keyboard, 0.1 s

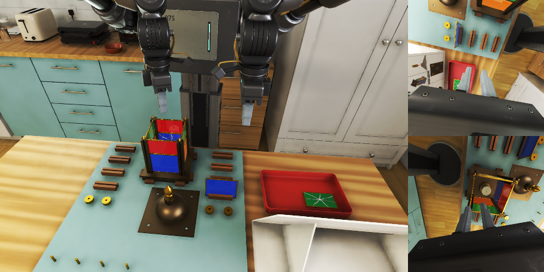R -122 383 617, 0 100 0, 30 0 -95, 22. L 116 366 534, 0 100 0, 9 0 100, 22. Base. Camera 610, 0 63 78, 100 -1 0

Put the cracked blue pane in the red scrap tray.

R> d2 f2 w1 e4
